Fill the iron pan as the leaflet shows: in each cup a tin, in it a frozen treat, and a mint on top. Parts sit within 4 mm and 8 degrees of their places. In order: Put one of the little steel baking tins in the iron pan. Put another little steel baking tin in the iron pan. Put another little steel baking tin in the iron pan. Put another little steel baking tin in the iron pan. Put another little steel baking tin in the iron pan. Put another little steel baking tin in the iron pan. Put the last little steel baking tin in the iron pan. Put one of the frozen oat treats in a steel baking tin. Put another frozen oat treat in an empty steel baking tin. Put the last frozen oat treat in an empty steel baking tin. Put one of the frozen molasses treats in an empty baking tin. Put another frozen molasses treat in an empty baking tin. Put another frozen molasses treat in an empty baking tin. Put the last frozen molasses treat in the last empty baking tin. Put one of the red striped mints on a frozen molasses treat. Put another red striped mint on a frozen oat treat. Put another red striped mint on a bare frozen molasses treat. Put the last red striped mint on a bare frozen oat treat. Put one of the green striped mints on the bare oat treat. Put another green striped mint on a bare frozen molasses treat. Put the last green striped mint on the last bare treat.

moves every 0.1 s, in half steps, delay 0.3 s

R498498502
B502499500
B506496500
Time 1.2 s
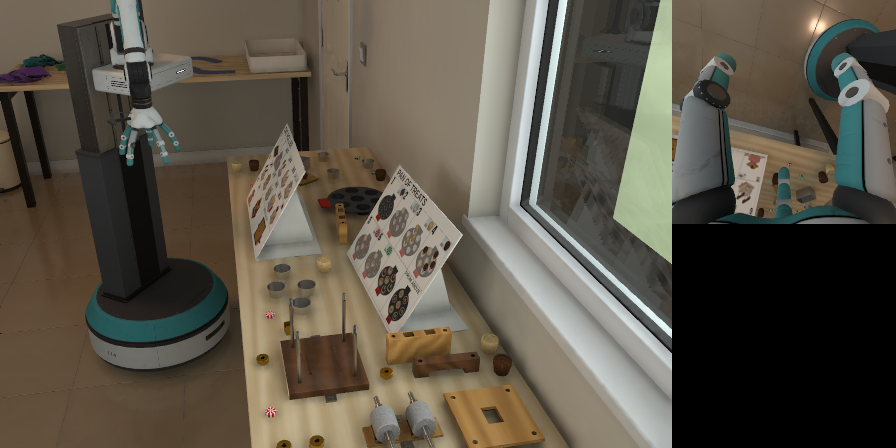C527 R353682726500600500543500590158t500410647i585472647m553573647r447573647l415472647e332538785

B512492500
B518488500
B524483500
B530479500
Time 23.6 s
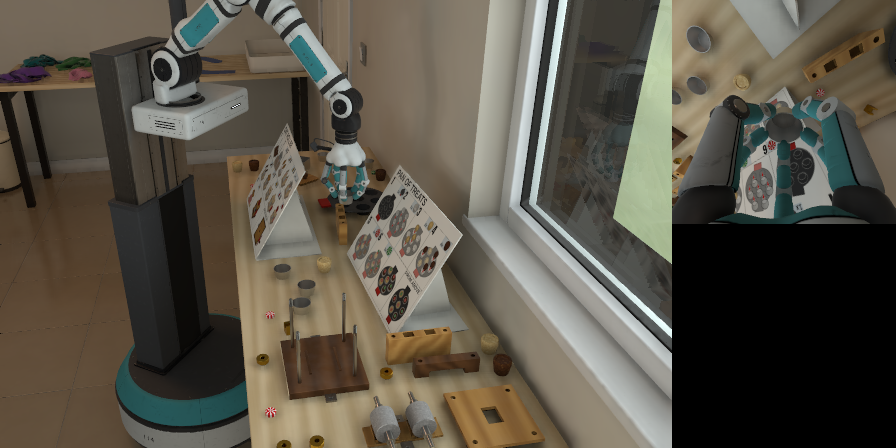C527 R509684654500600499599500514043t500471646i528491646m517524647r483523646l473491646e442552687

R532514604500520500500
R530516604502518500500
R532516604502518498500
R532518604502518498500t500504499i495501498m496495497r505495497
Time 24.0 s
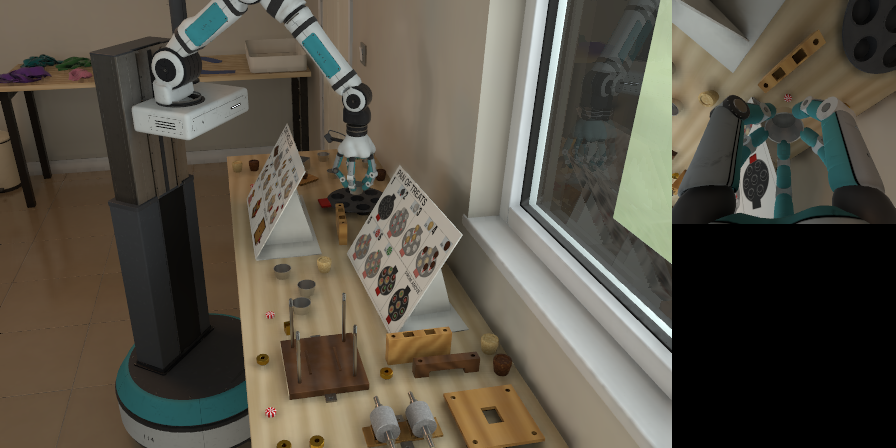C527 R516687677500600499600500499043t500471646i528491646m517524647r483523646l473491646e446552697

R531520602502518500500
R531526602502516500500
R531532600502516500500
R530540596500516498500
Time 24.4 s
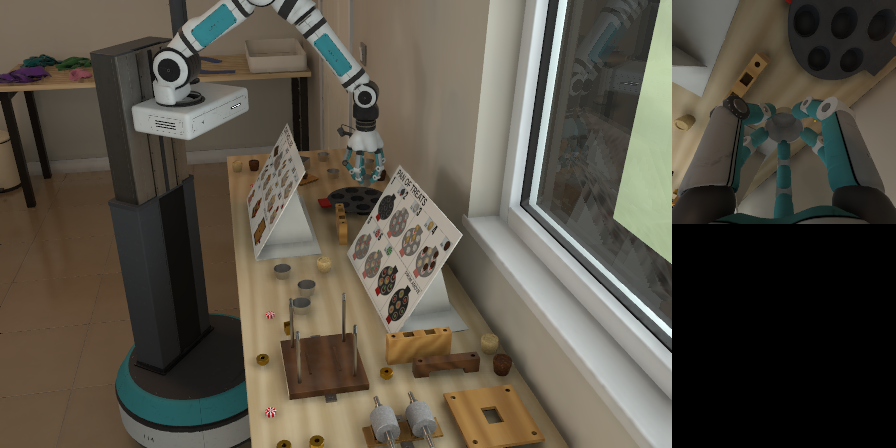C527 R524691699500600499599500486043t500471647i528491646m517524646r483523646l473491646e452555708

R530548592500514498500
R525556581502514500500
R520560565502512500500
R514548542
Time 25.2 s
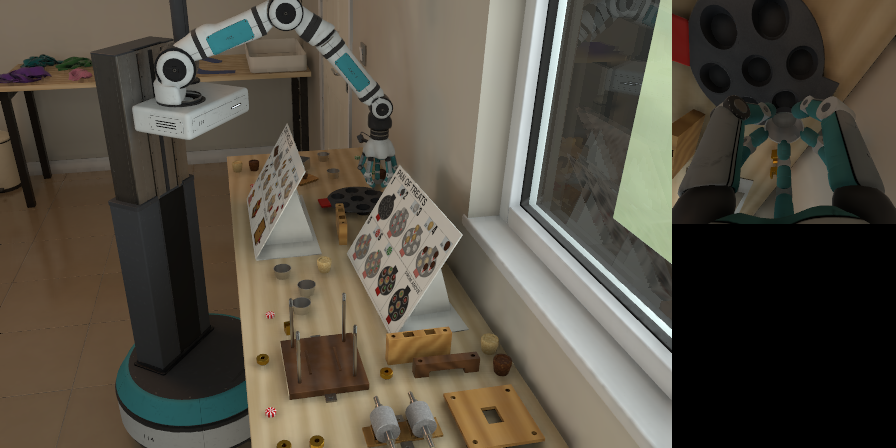C527 R536711733499600499595500468043t500471647i528491646m518524646r483523646l473491646e464574726

Ri496501498r503495498
hold
hold
R495496497
hold
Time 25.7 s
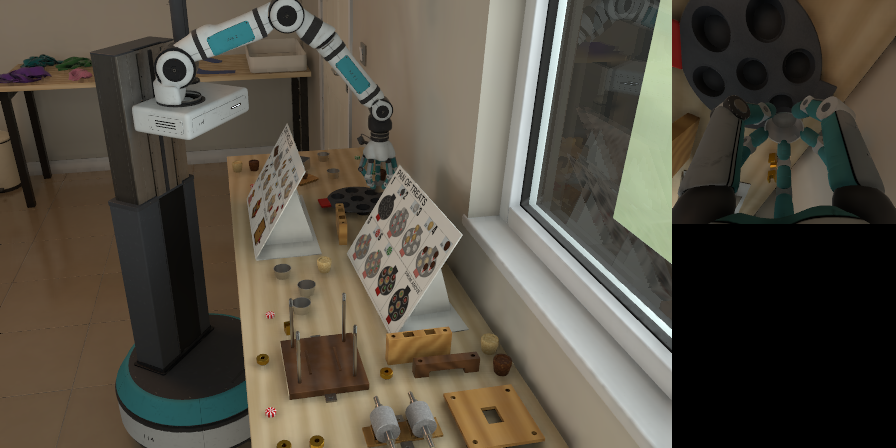C527 R536712734500600500595500468043t500471647i528491646m518524646r483523646l473491646e465576726

hold
R498498498
hold
hold
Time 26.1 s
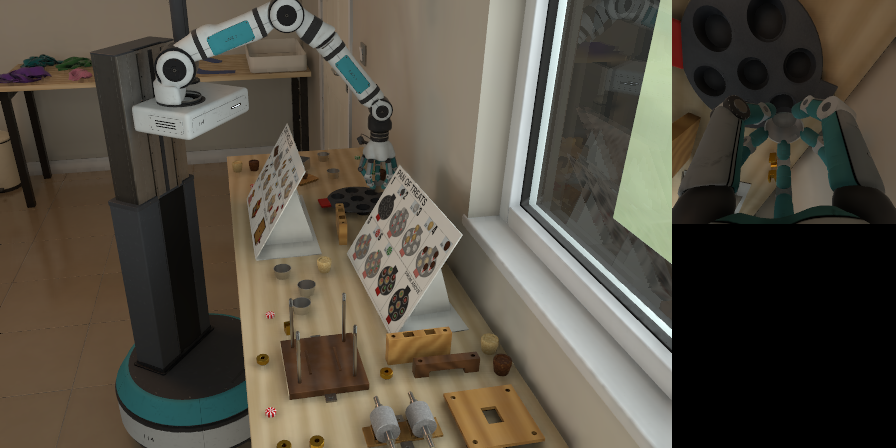C527 R536712733500600500595500468042t500471647i528491646m517524646r483523646l473491646e465576726

R496508499
R495518497
R495532497
R497540496
R497540496
R498530498i497501500m497497499r503496499l504501499
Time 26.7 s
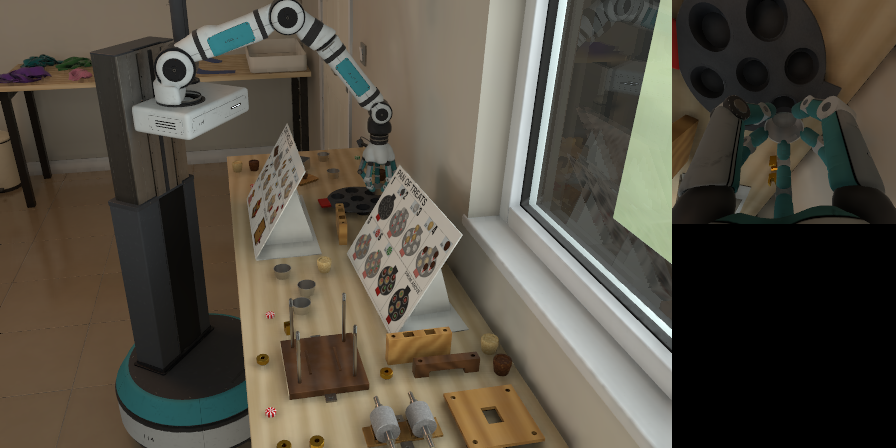C527 R535715733500600500595500468042t500471647i528491646m517524646r483523646l473491646e465577726

R496520499t500501500i499500500m499499500r501499500l501500500
R498510498t500499500i500500499m500501500r500500499l499500500
R498504498i501500500r500500499
R498502500t500499500i501500500m500501500r500501500
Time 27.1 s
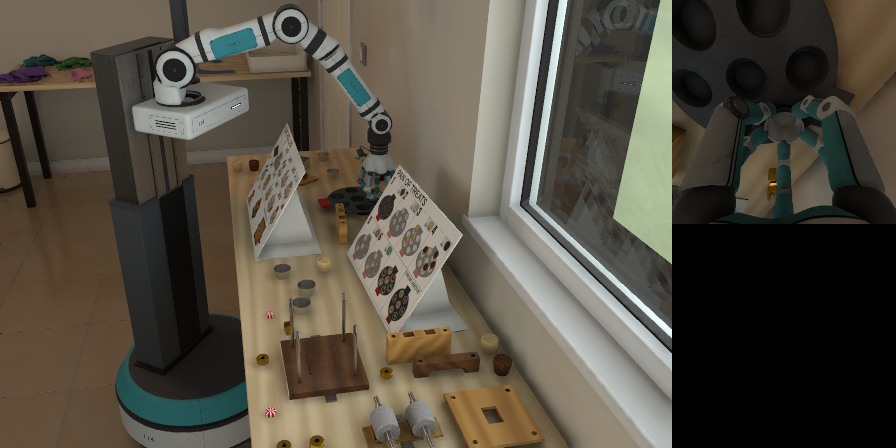C527 R535723733500600500595500468043t500471647i528491646m518524646r483523646l472491646e468583726

Rt500499500i501500500m501501500r499501500l499500500
Rt500497500i503499500m502502500r498503500l497499500
Rt500497500i503499500m502503500l497499500
Rt500497500
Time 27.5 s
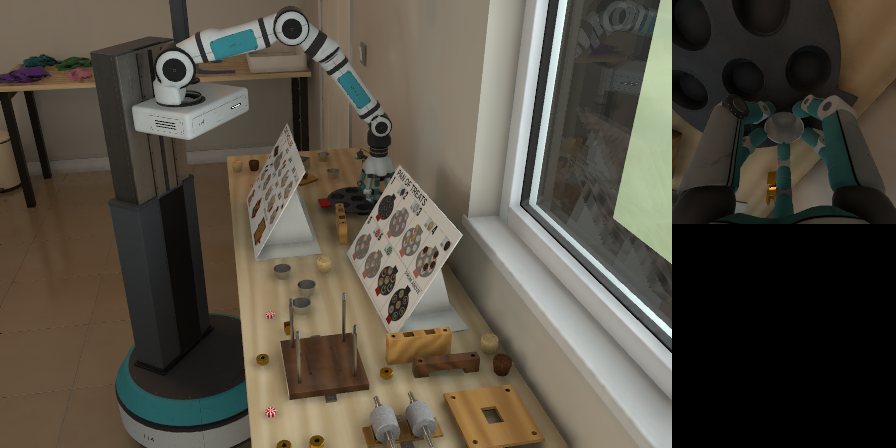C527 R535725733500600500595500468046t500469647i529490646m518525647r482525646l471491646e468585726

R498494498m501501500l498499500
R495484497i501500500r499501500
R495468493i502500500m501501500r499502500l498499500
R488444478t500496499i504499500m502503500r497504500l496499500
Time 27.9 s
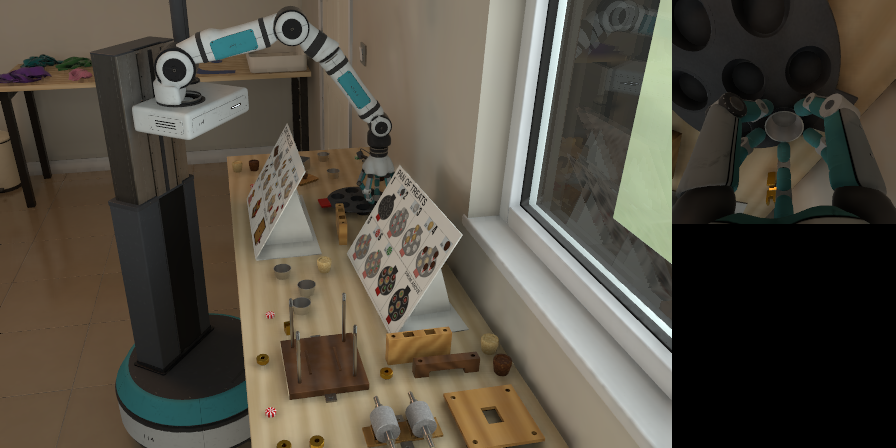C527 R535725733500600500595500468052t500466647i532489646m520528647r480527646l468490646e468585726

R480428459
R470426437t500497500
R462434420
R460444408500498500500
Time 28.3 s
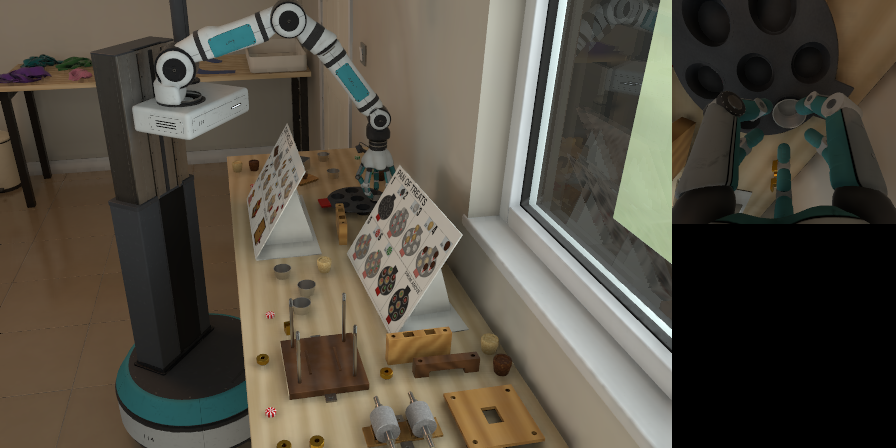C527 R534716730500600500595500468057t500463647i535489646m522530647r478530646l465489646e466579725

R459454404
R461462402500498500500
R463466399500496500500
R462468397
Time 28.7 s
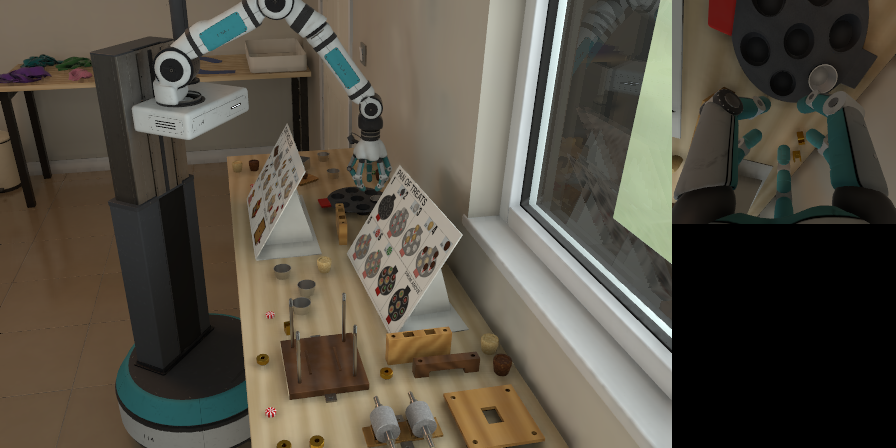C527 R527703712501600500595499469061t500461647i536488646m522531647r477531646l464488646e459565716

R464470397498498502500
R466474394498498502500
R468478394498496500500
R470478394
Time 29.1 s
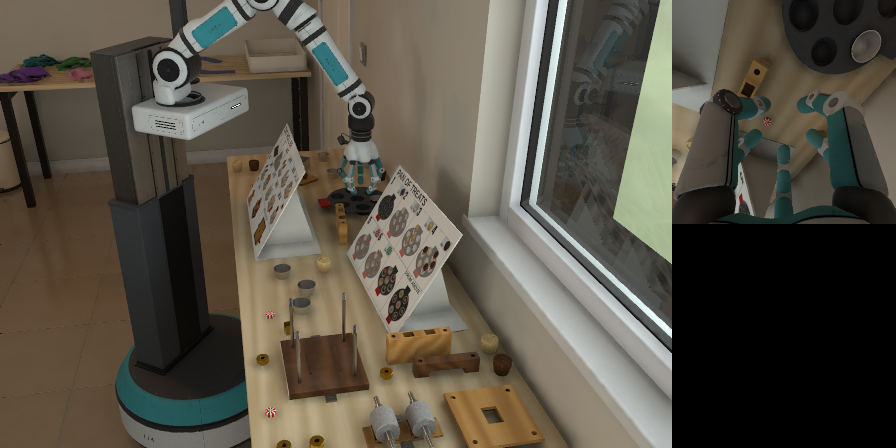C527 R519696691501600501596499471061t500461647i536488646m522531647r477531646l464488646e453557705

R472480393500498500500
R473482391500498500500
R475486391498496500500
R477488390
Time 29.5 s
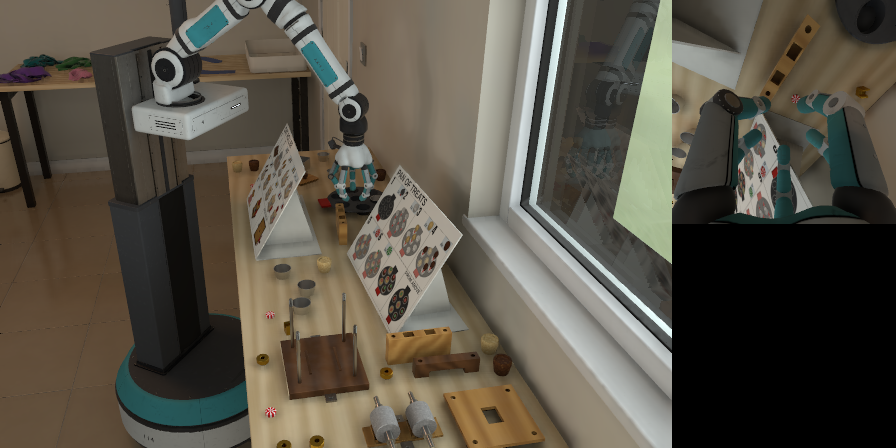C527 R513692668501600500596499473061t500461647i536488646m522531647r477531646l464488646e448555695

R477490390500498500500
R475492391500498500500
R471496391498496500500
R465504393498496500500
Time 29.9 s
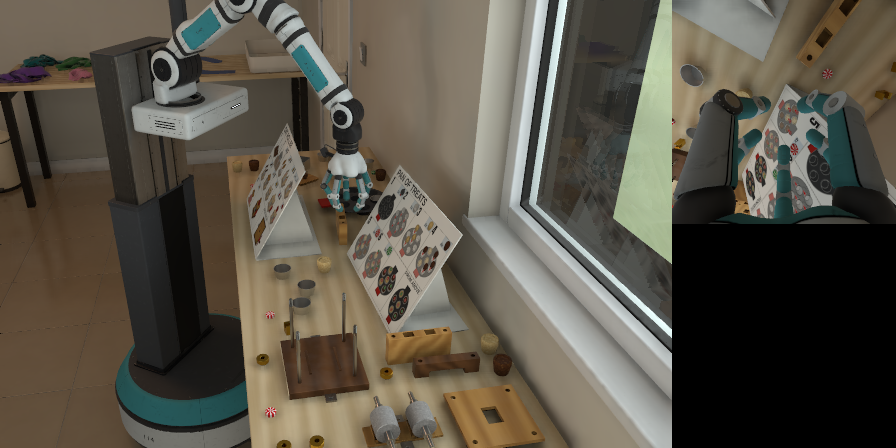C527 R508689645501600500597499475061t500461647i536488646m522531647r477531646l464488646e444556684

R460512396
R455520401500498500500
R449524404
R446530408498498500500
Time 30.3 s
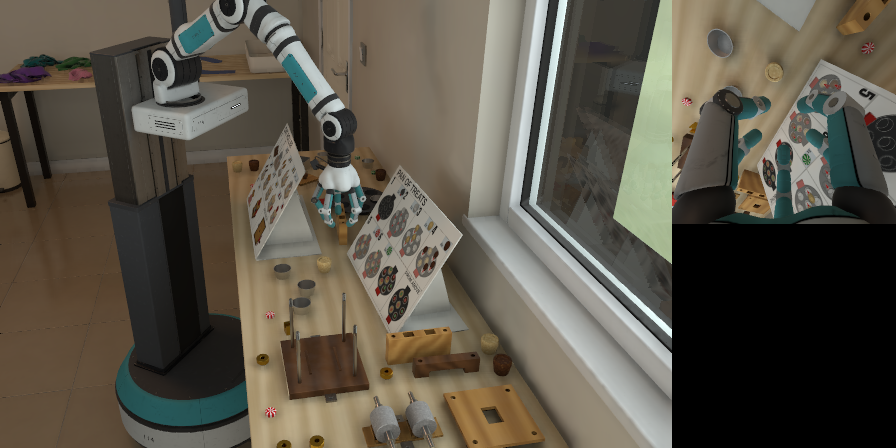C527 R502690622500600500597500477061t500461647i536488646m522531647r477531646l464488646e441561673

R445534411498496500500
R445542415
R448550418498498498500
R452560430
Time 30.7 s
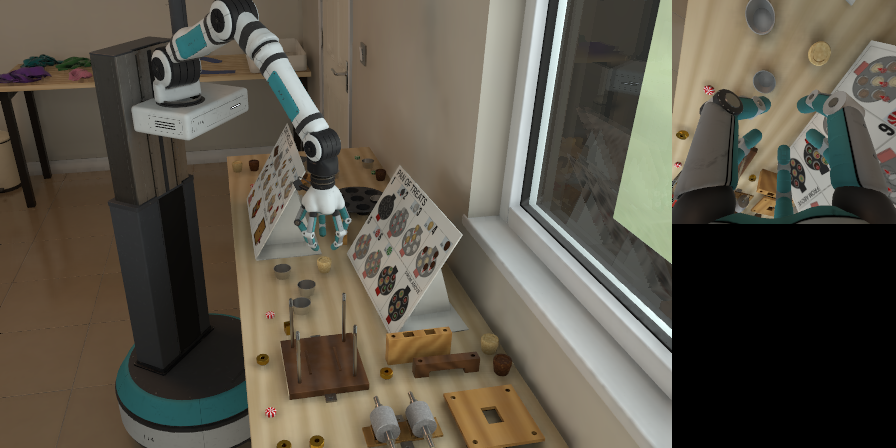C527 R492696601500600501598500479061t500461647i536488646m522531647r477531646l464488646e437569662

R459562443498498500500
R473548462
R486532480
R493514495
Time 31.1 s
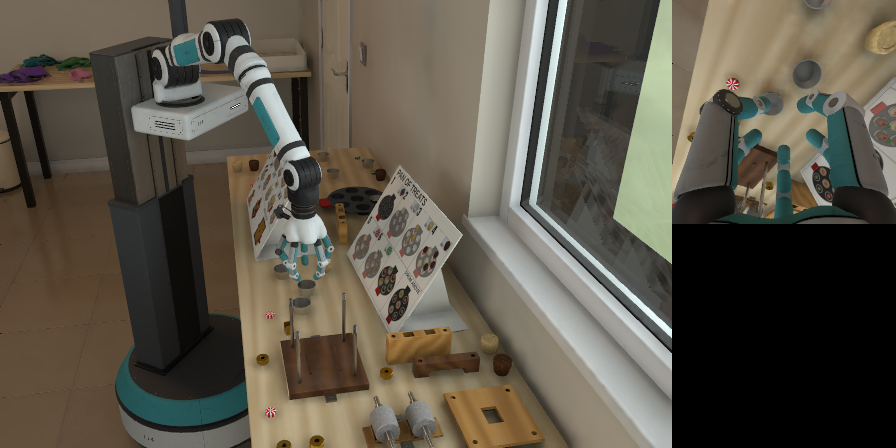C527 R481707585500600500598500480061t500461647i536488646m522531647r477531646l464488646e433581651

R496502501
hold
hold
hold
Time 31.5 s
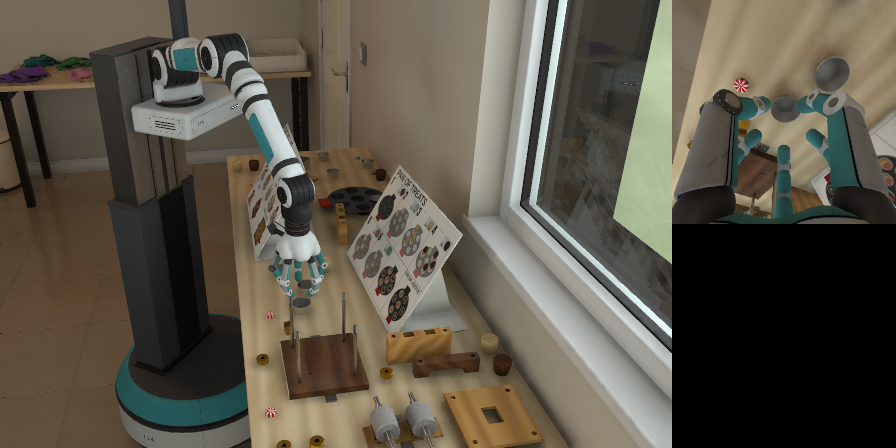C527 R478714580500600500598500481061t500461647i536488646m522531647r477531646l464488646e432589647

hold
R501498504
R501498506
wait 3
R498508502t500502500i499500500m499499500r501498500l502500500
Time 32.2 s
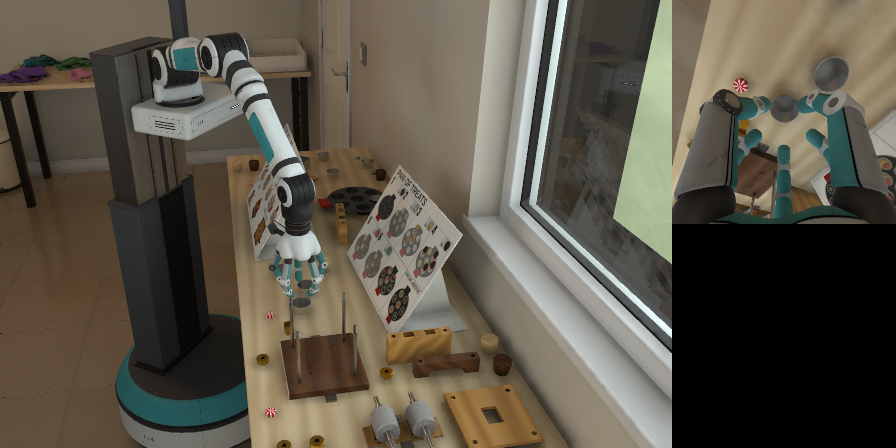C527 R479714581500600500598500481061t500461647i536488646m522531647r477531646l464488646e432588647

R500518502t500504499i496501499m497496499r503497499l504501499
R500532502t500502500i499500500m499499500r500500501l501500500
R500542502r501500500
R498540502r500500501
R498530502
